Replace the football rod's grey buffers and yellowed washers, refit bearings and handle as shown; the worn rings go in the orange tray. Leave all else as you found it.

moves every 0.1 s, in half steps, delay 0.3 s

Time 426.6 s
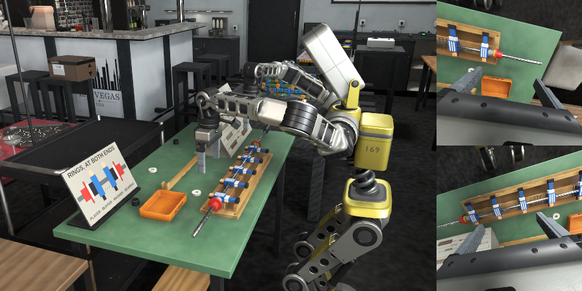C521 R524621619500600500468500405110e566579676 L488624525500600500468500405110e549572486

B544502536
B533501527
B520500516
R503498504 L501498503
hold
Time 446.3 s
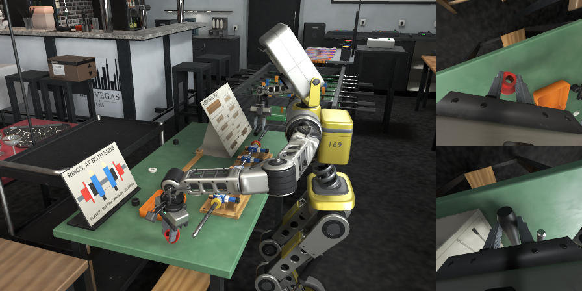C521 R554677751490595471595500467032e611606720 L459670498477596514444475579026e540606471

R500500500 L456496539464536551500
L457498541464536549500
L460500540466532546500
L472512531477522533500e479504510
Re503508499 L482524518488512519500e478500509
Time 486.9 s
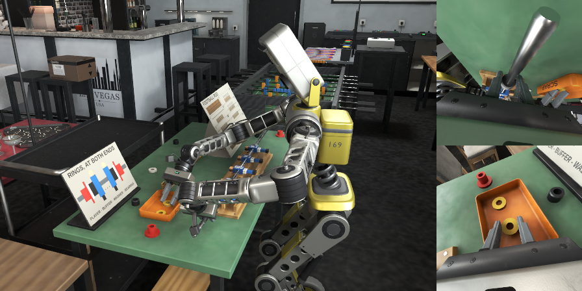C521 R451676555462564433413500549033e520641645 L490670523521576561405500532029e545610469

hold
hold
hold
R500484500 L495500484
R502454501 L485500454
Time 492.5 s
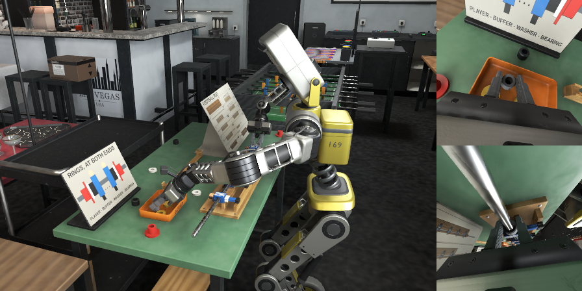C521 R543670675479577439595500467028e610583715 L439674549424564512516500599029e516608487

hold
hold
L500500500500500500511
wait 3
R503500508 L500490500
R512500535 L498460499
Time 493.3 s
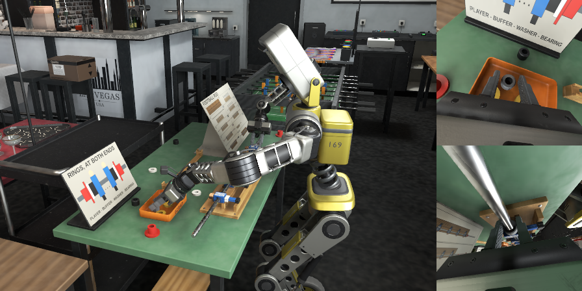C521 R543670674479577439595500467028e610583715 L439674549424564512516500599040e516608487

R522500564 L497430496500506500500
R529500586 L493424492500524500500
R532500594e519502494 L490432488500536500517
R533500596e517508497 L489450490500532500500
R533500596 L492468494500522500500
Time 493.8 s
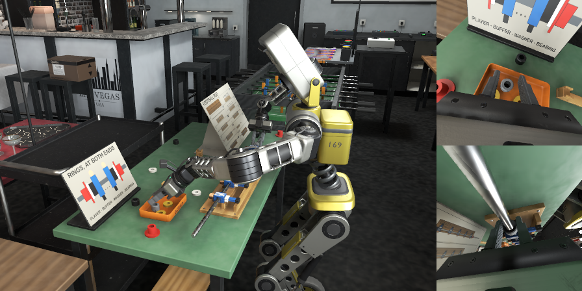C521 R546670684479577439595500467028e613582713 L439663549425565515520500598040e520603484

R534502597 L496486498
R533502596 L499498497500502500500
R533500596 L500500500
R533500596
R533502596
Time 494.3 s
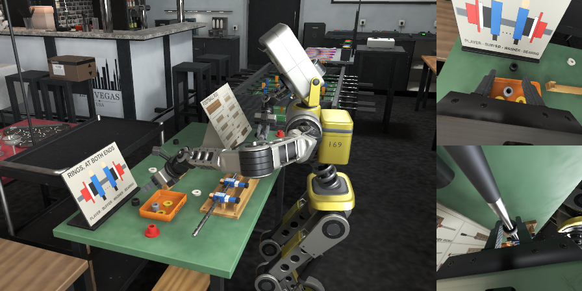C521 R555670711479576439594500467028e615585714 L437654547430565530540500592057e525599481

R533502596
R533502596
R532500594
R530498579
R535492551501502498500
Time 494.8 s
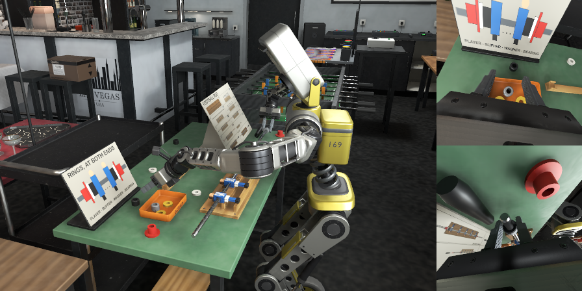C521 R565670738479576439594500467028e609594719 L437653547430564531540500592057e525599481

R546478502501506498500
R555464460500510500500e559428471
R567452437500512500500
R569450432500514500500
R562454437500512500500
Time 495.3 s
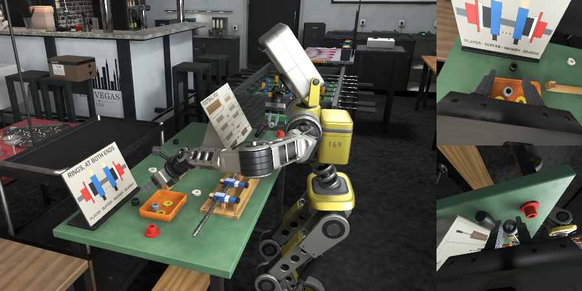C521 R575667750478577440594500465028e610593718 L437653547430565530540500592057e525599481

R551462447500510500500
R535474461
R520484477497504501500
R509492491
R504498497500500500500
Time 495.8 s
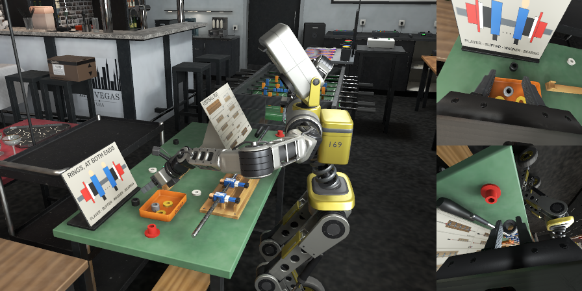C521 R592655733471577444589500454028e624575704 L437654547430564530540500592057e525599481

hold
hold
B499500498
B499500487
B500500470
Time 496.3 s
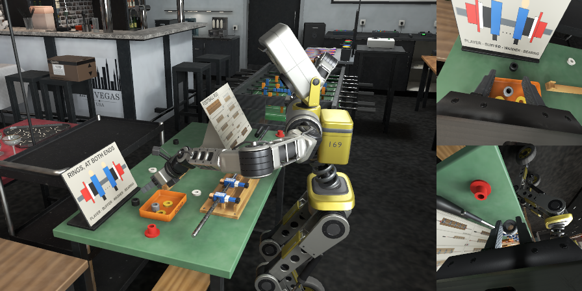C521 R593654731470577443588500453028e625574703 L437653547430565530540500592057e525599481

R502500501 L499500502500502500500 B501500453
R502500501 L498500504 B500500443
B500500440
B500500445
R500500500 B500500456
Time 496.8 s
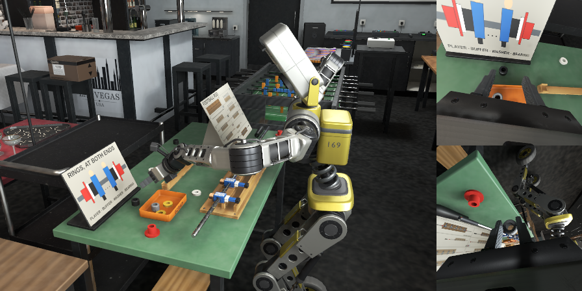C521 R608654730464577447583500444028e640574698 L433654564434564538550500587057e511599490

B500500473
R500500500 L501500498 B500500490
R496500500 L500502496 B500500499
B500500499
R500500500 L500500500 B500500496
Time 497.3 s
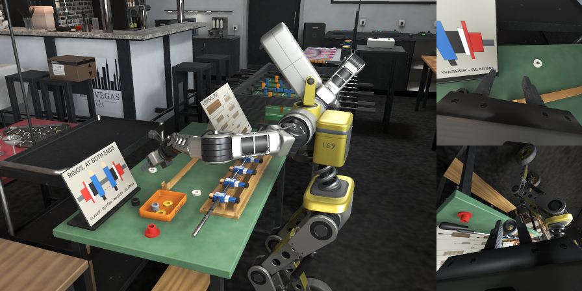C521 R631654726456577453573501431028e654574690 L431653590441565548563500577057e497599503

B500500494
B500500493
B500500492
B500500490
B500500489
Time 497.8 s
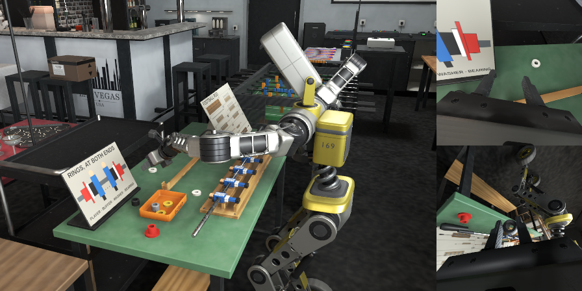C521 R632654725455577454572500431028e655574689 L431654591442564549564500577057e496599504

B500500488
B500500487
B500500486
B500500485
B500500484
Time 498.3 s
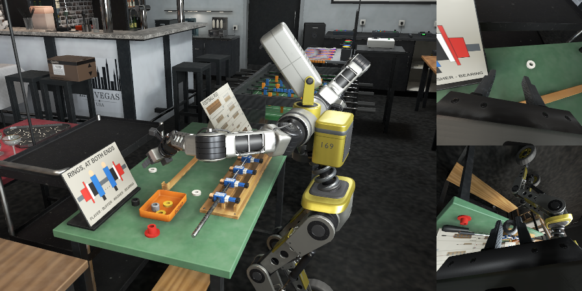C521 R637654723453577456569500428028e659574686 L431654598444564552567500574057e493599508

B500500484
B500500483
B500500483
B500500483
B500500483
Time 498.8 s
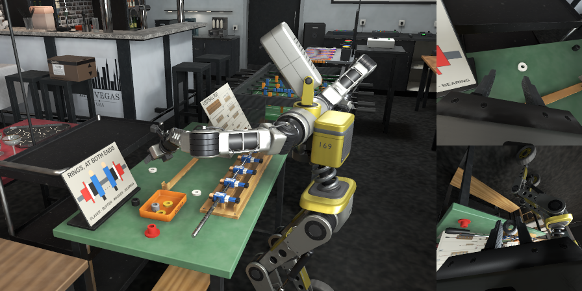C521 R645654721451577459565500424028e665574682 L431654607447565555572500570057e488599514

B500500482
B500500483
B500500483
B500500484
B500500484
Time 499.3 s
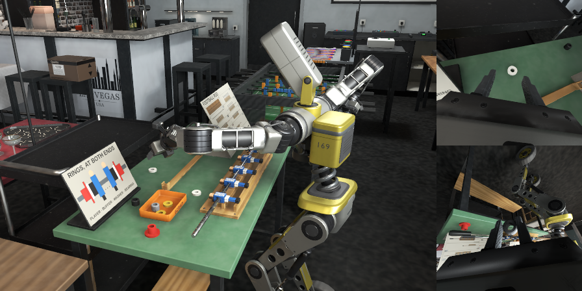C521 R654654717448577462559500420028e671574677 L433654618451564558576500565057e483599521

B500500485
B500500485
B500500486
B500500488
B500500489
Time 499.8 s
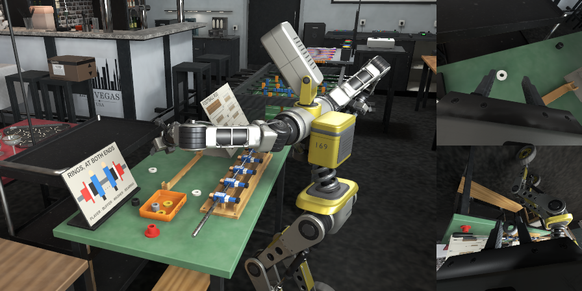C521 R661654713446577465555500416028e676574672 L435654628454565561580500560057e479599528

B500500490
B500500491
B500500493
B500500494
B500500495
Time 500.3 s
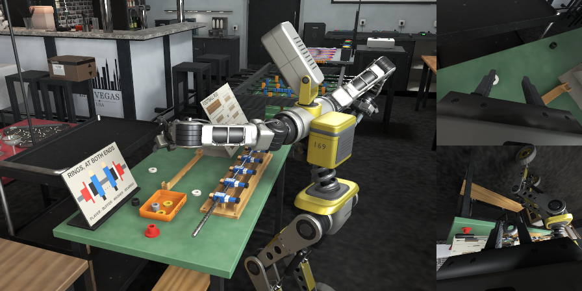C521 R667654709445577468551500414028e679574668 L436654635457564563583500556057e476599533

hold
B500500499
hold
hold
hold
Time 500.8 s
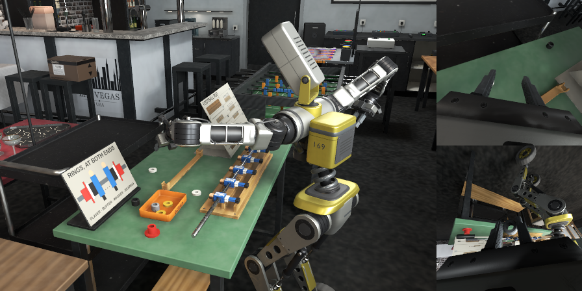C521 R669654708444577469549500413028e680574667 L437654638458564564584500555057e475599534

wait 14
L500500504
L502500532504508502500
L506500565509514504500
L508502593511520505500
L510500610514524507500
L511500617516526508500
L511504617514526507500
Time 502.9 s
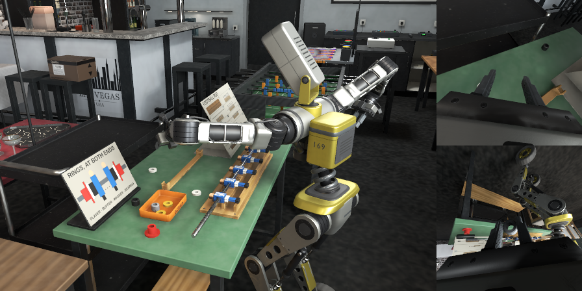C521 R669654708444577469549500413028e680574667 L438654647462561569587499549057e472599544

L509508618513522506500
L509514616509514504500
L508520615504506502500
L508524611
L504518600
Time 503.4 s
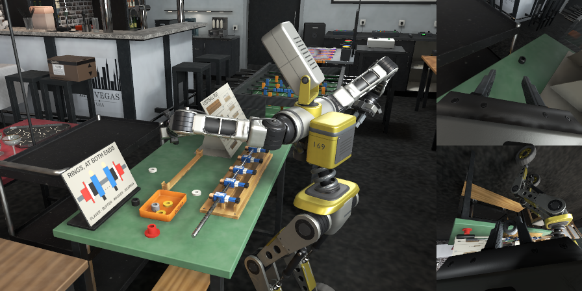C521 R669654708444577469549500413028e680574667 L441655679476550583596500528057e472600573

L503514584
L501508561
L500510536
L498504517
L499502506
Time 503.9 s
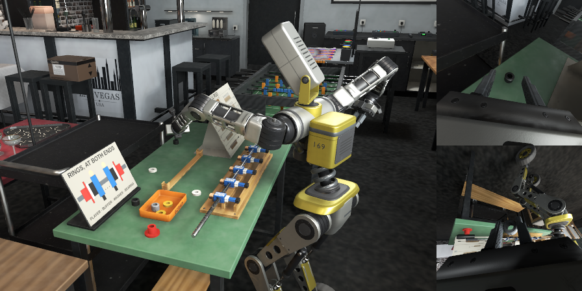C521 R669654708444577469549500413028e680574667 L444661706477549584597500526057e486600605

hold
hold
L496520513502500501492
L492542525
L496554522
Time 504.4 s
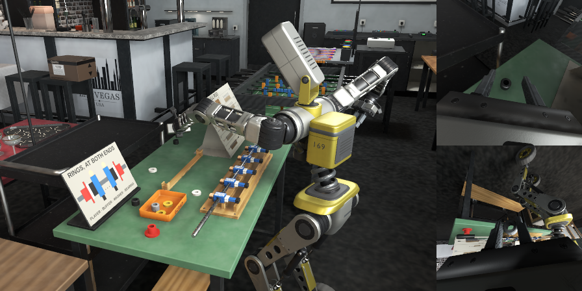C521 R669654708444577469549500413028e680574667 L443662710477549584596500527057e487603607

L496548513
L497538505500500500500
L499528502
L500514500
hold
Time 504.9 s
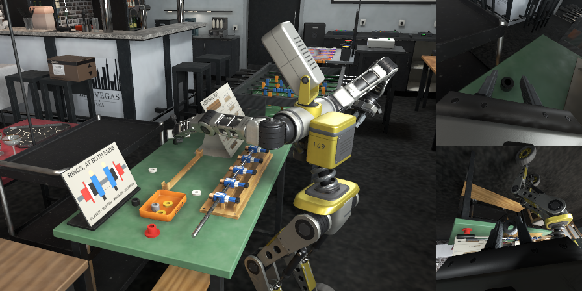C521 R669654708444577469549500413028e680574667 L442673714477548584596500526049e494621613

hold
L500500500500500500460
L500500500500500500460
L500500500500500500469
hold
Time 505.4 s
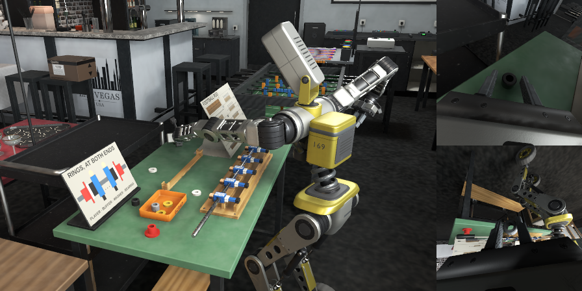C521 R669654708444577469549500413028e680574667 L442675714477548584596500526046e495624613

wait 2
L501476494
L502450487
L502442470499498497500
L504458446495494493500
L503462430495492488500
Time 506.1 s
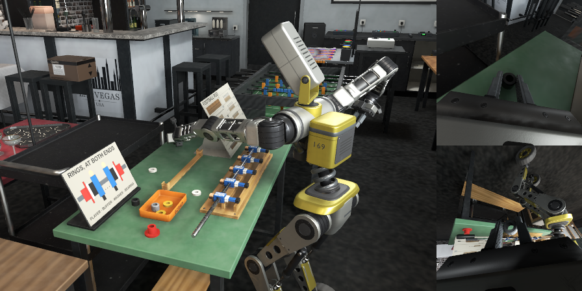C521 R669654708444577469549500413028e680574667 L442672713477548585596500527028e490615610

L504460411494490486500
L504460393493488483500
L503472412494488486500
L502490447495492488500
L499498470495494493500
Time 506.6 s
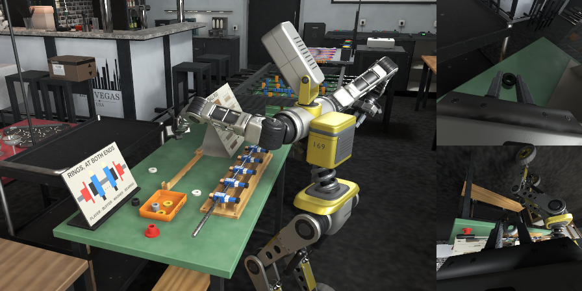C521 R669654708444577469549500413028e680574667 L443659695475553581594493534028e479592589

L497496474496494494500
L498496472496494494500
L501496471496496494500
L500496473496496494500
L500496473495494491500
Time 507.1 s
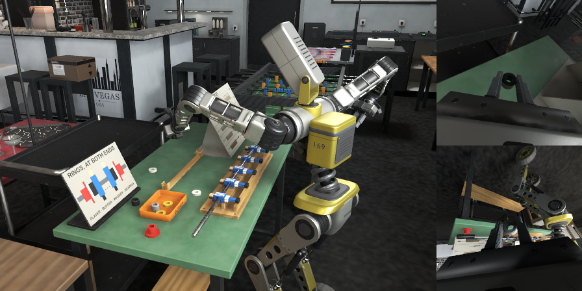C521 R669654708444577469549500413028e680574667 L443656682474559577590486541028e479584583

Re500500500 L498494472495494491500e495494475
L496494449491486482500e488508443
L499492403482472464500e480516396
L505482368477464451500e477520366
L508496366478466449500e483542376
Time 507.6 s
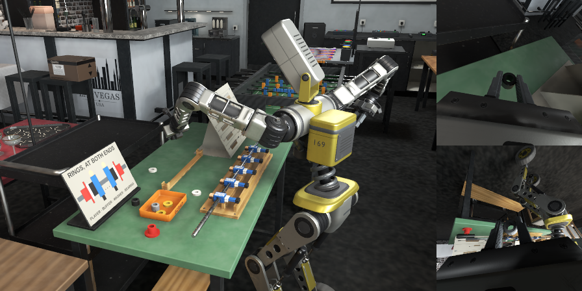C521 R669654708444577469549500413028e680574667 L443657675473562573586482547028e477583575

L499504372477462451500e492554394
L498504369477460451500e502546410
L496504373476458450500
L497506385474456449500
L498508396475454447500
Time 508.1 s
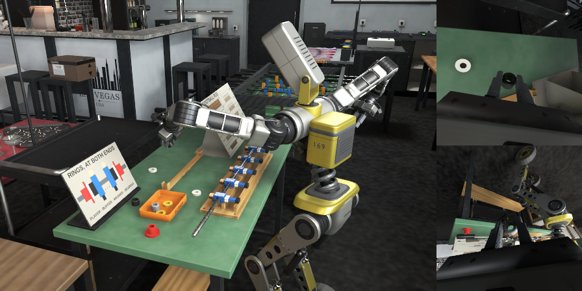C521 R669654708444577469549500413028e680574667 L442654641484584552553463577028e474592543

L498510401475454447500
L497510403475456447500
L498510405473456446500
L498508414476456450500
L498508423477462457500
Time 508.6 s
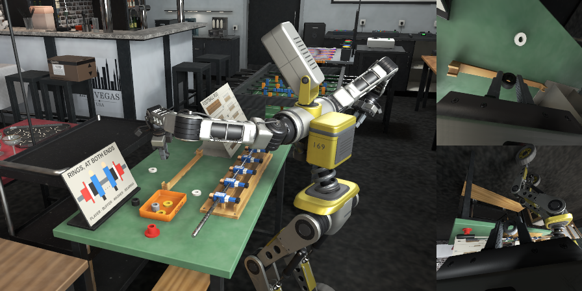C521 R669654708444577469549500413028e680574667 L442655611512595530500470595028e476595534

L497508438481470466500
L498506459487480476500
L499502475491488487500
hold
hold
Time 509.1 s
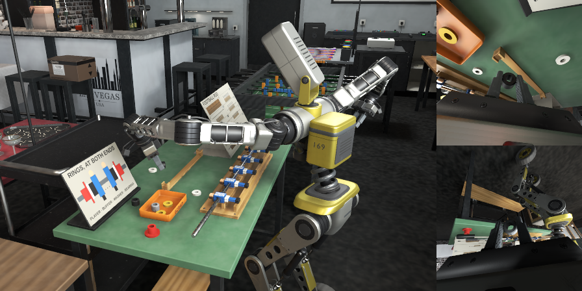C521 R669654708444577469549500413028e680574667 L442657591541589522460496592028e475598534

L500502500500500500500
hold
B500500503
B500500511
B500500522
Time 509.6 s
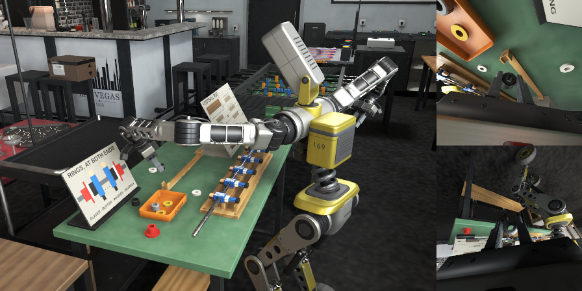C521 R669654708444577469549500413028e680574667 L442657589543588521457500590028e475598534

B500500533
R497500501 L499500497 B500500544
B500500553
B500500561
L501500498 B500500567
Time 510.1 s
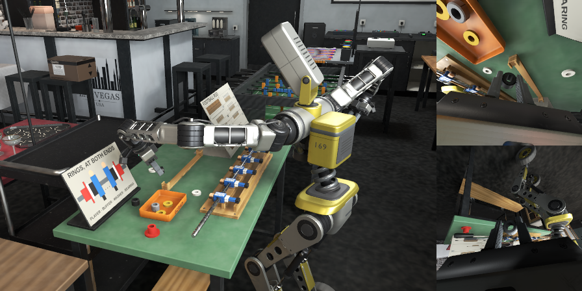C521 R659654714447577464556500417028e672574675 L443657577541588524450500586028e481599523

B500500572
B500500576
R499500502 B500500577
B500500576
B500500573
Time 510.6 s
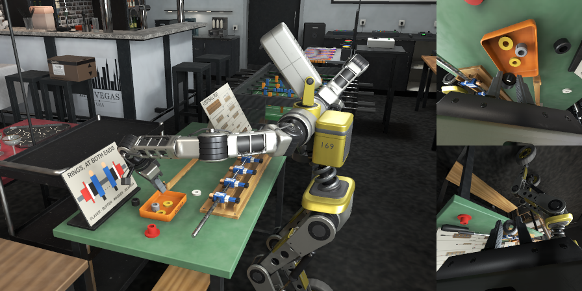C521 R626654727457577452575500434028e648574693 L451657540534588534430500571028e503599497

B500500569
R501500498 B500500564
B500500556
B500500547
L499500502 B500500537
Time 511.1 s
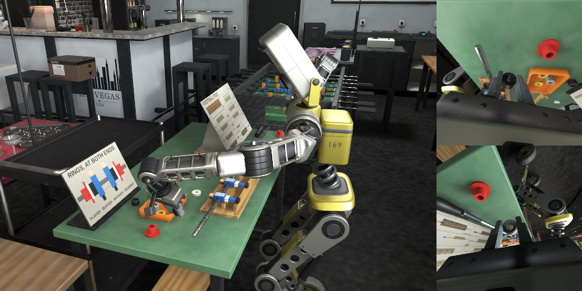C521 R587654731472577442590500457028e618574705 L471657503523588542413500549028e533599476

R502500501 B500500527
L499500502 B500500515
R502500501 L499500502
R502500501
hold
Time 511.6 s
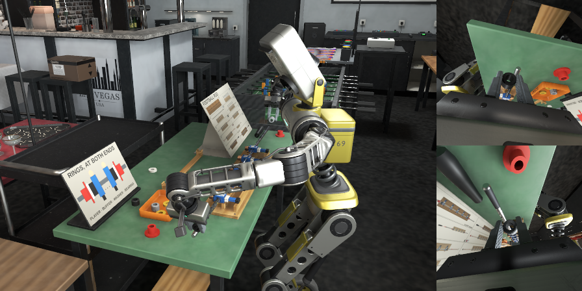C521 R567654729481577439596500471028e603574707 L486657486517588545406500535028e548599470

hold
L490518502
L478536505500498500500e478522509
L471546505e469526514
L472546506500496500500e468520515
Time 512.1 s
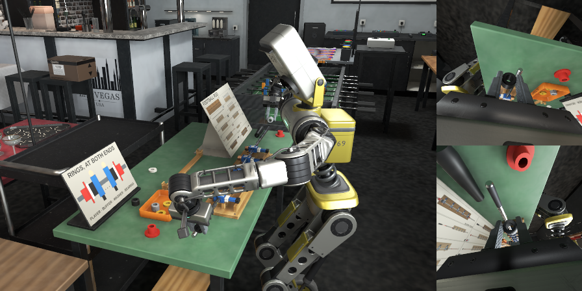C521 R567654729481577439596500471028e604574707 L485657486517588545406500535028e546599470

L479538507e478512514
L487528509
L496514513
L503502517
L505498516
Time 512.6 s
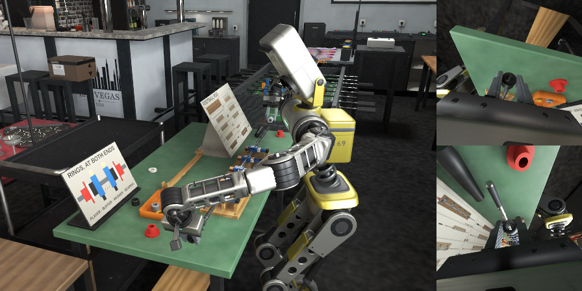C521 R567654729481577439596500471028e604574707 L479669488516588546406500533028e539604474

L506498514
L503500508
L501500503
hold
hold
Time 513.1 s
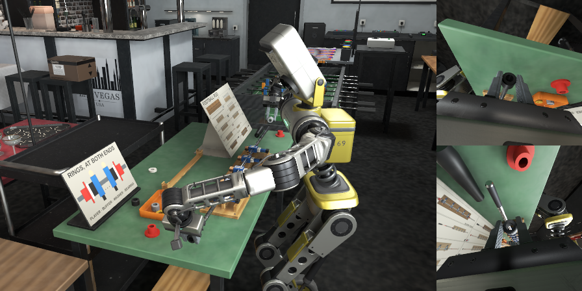C521 R567654729481577439596500471028e604574707 L480669492516588545406500533028e541604473

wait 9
Re516512499
Re531526500
Re536532500
Re534534499
Re531536500
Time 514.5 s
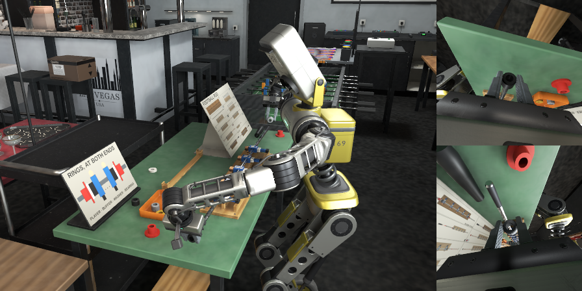C521 R567654729481577439596500471028e607577707 L480670492516588545406500533028e541604473

Re530536499
Re527538500
Re525540499
R494498495502498501500e521534497
R473492473509494504500e520514492
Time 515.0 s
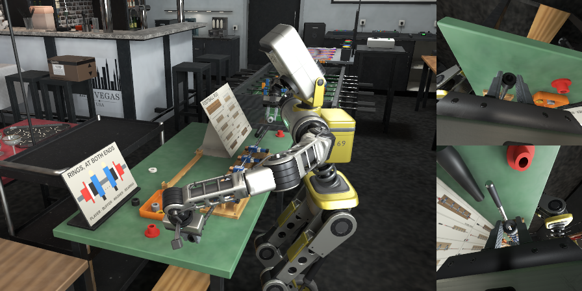C521 R567654729481577439596500471028e615586707 L480669492516588545406500533028e541604473

R448488452514488507500e516492486
R428482433520484510500e512496490
R417480423522482513500e510502494
R416482418522482513500e500498500
R417484414521484512500e485494508
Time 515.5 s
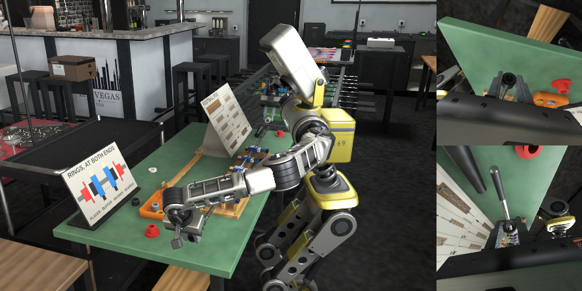C521 R559652722482581444597506478028e620590705 L480670492516588545406500533028e541604473

R419488411517486511500e474496516
R420490409517486511500e462498523
R420492409521484512500e452500530
R423492408524480514500e436504535
R424492406526478515500e417510541
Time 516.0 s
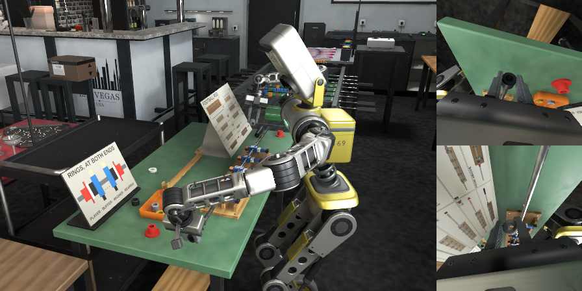C521 R536648699481589458598519496028e615589708 L480670492516588545406500533028e541604473

R427494408528478516500e396526544
R434496416526478515500
R439498425523480512500
R443498430520484510500
R445498430519486512500e343610496
